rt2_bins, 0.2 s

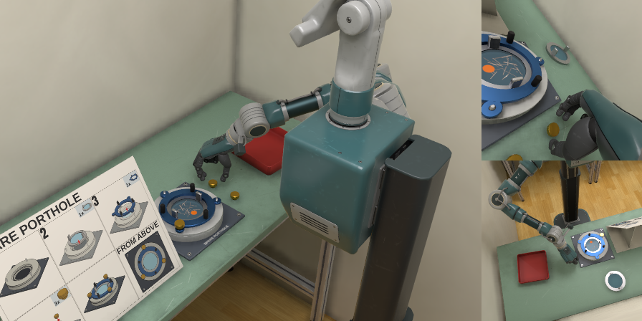R 517 -178 38, 1 0 -100, 89 46 1, 40, tips 15 19 124, 24 75 126, 7 74 126, -10 40 66, -21 39 59. Base. Camera -365 871 1112, 48 -64 -60, -78 -62 3

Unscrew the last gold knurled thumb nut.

0 125 133 157 130 128 124 148 128 128 128 128 128 128 128 128 128 128 128 128 128 128 128 128 128 128
